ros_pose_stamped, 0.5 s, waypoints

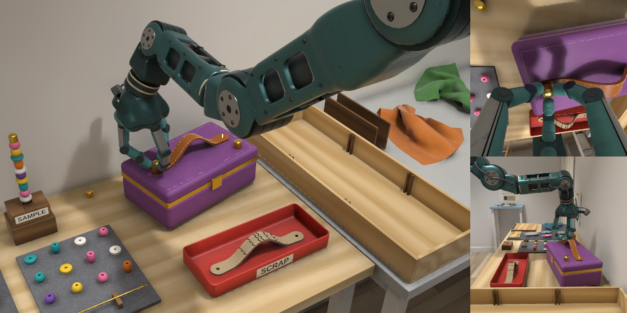R 589 -132 119, -14 -14 -98, -69 -70 20, 17, tips 0 -17 152, 14 8 151, -15 9 152. Base. Camera -95 508 754, 51 -66 -56, -78 -63 3
pose: {position: {x: 0.5888, y: -0.1324, z: 0.1192}, orientation: {x: 0.921, y: -0.377, z: -0.038, w: 0.091}}
gripper: {position: 0.0169}
thumb: {thumb_x: 0.0000, thumb_y: -0.0171, thumb_z: 0.1520}
index: {index_x: 0.0136, index_y: 0.0079, index_z: 0.1509}
middle: {middle_x: -0.0151, middle_y: 0.0087, middle_z: 0.1517}
base: {forward: 0.0000, left: 0.0000, turn_left: 0.000}

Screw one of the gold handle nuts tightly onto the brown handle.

pose: {position: {x: 0.5888, y: -0.1324, z: 0.1192}, orientation: {x: 0.972, y: 0.214, z: 0.021, w: 0.094}}
gripper: {position: 0.0249}
thumb: {thumb_x: 0.0000, thumb_y: -0.0212, thumb_z: 0.1521}
index: {index_x: 0.0173, index_y: 0.0099, index_z: 0.1519}
middle: {middle_x: -0.0179, middle_y: 0.0106, middle_z: 0.1518}
base: {forward: 0.0001, left: 0.0000, turn_left: 0.000}
